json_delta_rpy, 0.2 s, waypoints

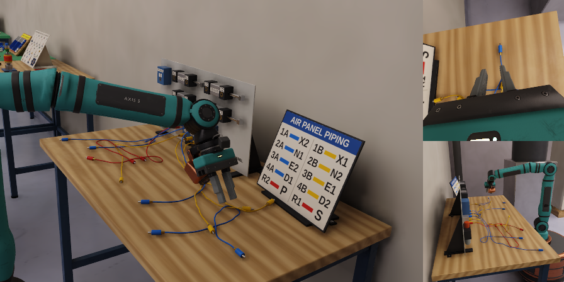R 636 -155 121, 18 -51 -84, -95 -32 0, 28. Base. Camera 193 -1059 617, 38 87 -32, 92 -38 5

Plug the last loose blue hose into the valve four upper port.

{"arm": {"position": {"x": -4.7, "y": -50.1, "z": -15.3}, "rotation": {"roll": -0.6, "pitch": 0.1, "yaw": -7.7}}, "base": {"forward": 0.2, "left": 0.1, "turn_left": 0.0}}
